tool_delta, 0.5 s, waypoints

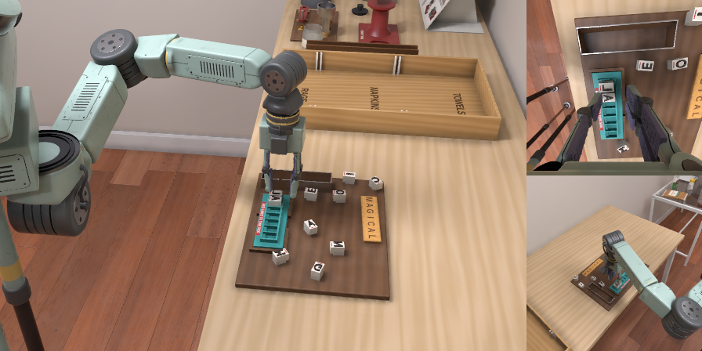R 38 773 1082, 0 100 0, 98 0 -18, 38. Base. Camera 852, 0 57 82, 100 0 0

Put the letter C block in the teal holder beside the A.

R560600494500500562500
